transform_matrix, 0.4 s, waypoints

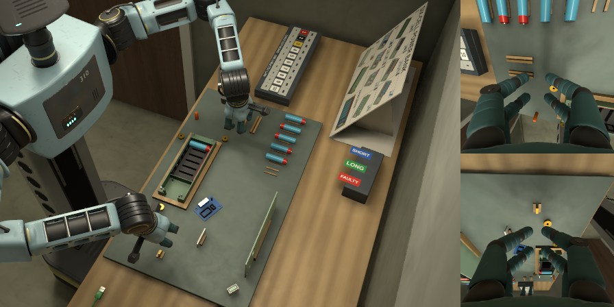R 457 -157 104, -5 31 -95, -99 -14 1, 12, tips 19 -14 131, 19 14 131, -19 14 131, -19 -14 131. L 455 267 97, -5 25 -97, 11 -96 -26, 23, tips 19 20 131, 19 -20 131, -19 -19 131, -19 19 131. Base. Camera 890 -573 1199, -29 52 -80, 87 49 0
right matrix: 0.129 -0.990 -0.049 0.457 -0.942 -0.138 0.308 -0.157 -0.311 0.007 -0.950 0.104; gripper: 0.012; thumb: 0.019 -0.014 0.131; index: 0.019 0.014 0.131; middle: -0.019 0.014 0.131; ring: -0.019 -0.014 0.131
left matrix: 0.993 0.106 -0.053 0.455 0.116 -0.960 0.253 0.267 -0.024 -0.257 -0.966 0.097; gripper: 0.023; thumb: 0.019 0.020 0.131; index: 0.019 -0.020 0.131; middle: -0.019 -0.019 0.131; ring: -0.019 0.019 0.131
base: 0.000 0.000 0.000

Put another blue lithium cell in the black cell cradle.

right matrix: 0.129 -0.990 -0.049 0.458 -0.941 -0.138 0.308 -0.157 -0.312 0.007 -0.950 0.104
left matrix: 0.994 0.106 -0.005 0.566 0.106 -0.994 0.019 0.403 -0.002 -0.019 -1.000 0.064; gripper: 0.024; thumb: 0.019 0.019 0.131
